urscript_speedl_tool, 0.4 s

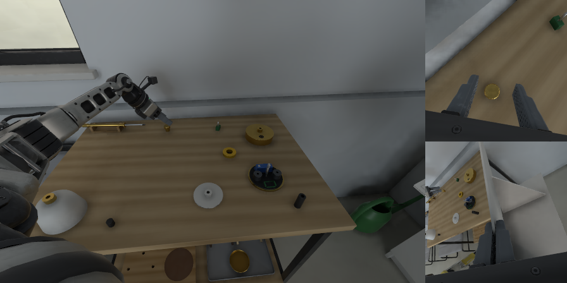R 616 90 58, -41 65 64, 87 49 5, 3. L -189 382 616, 48 81 35, 58 0 -81, 50. Base. Head 31 39. Camera 1241, 0 63 78, 100 0 0

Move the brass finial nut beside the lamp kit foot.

speedl(in_tool([0.000, 0.000, 0.000, 0.00, 0.00, 0.00]), a=5) # right
rq_move(255) # right
speedl(in_tool([-0.024, -0.006, 0.035, -0.03, -0.01, 0.01]), a=5) # left
rq_move(139) # left
set_base([0.000, 0.000, 0.000])
set_head([0.00, 0.00])
